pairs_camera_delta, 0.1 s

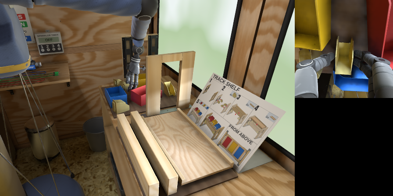R -125 -79 1397, -25 89 37, 37 44 -81, 55, tips 0 -39 177, 15 38 178, -15 38 178. Base. Camera 661, 0 -88 -48

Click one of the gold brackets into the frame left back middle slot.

position x=+0 y=+2 z=+1 rotation rx=+0.1 ry=+0.1 rz=-0.1 grip=-9 thumb thumb_x=+0 thumb_y=+5 thumb_z=+0 index index_x=+0 index_y=-5 index_z=+0 middle middle_x=+0 middle_y=-5 middle_z=+0 | base forward=+0 left=+0 turn_left=+0.0
